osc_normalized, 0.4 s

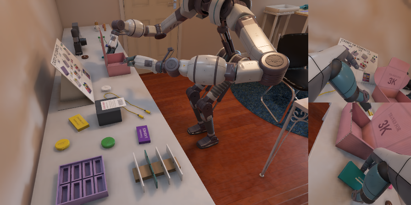R 756 -333 843, 29 -16 -94, 46 89 -1, 38, tips 21 18 153, 21 97 154, 9 54 93. L 688 216 990, 30 -87 -39, -91 -14 -38, 51, tips 22 -9 153, 22 -106 154, 8 -54 93. Base. Camera 905 1279 1448, -25 -79 -56, -95 32 -2

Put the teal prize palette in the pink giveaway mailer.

[0.006, 0.003, -0.001, 0.000, 0.000, 0.000, 0.14, 0.000, -0.032, 0.000, 0.002, 0.041, 0.000, 0.000, 0.000, 0.000, 0.000, 0.000, 0.000, 0.000, 0.000, 0.000, 0.15, 0.000, 0.000, 0.000, 0.000, 0.000, 0.000, 0.000, 0.000, 0.000, 0.000, 0.000, 0.000]
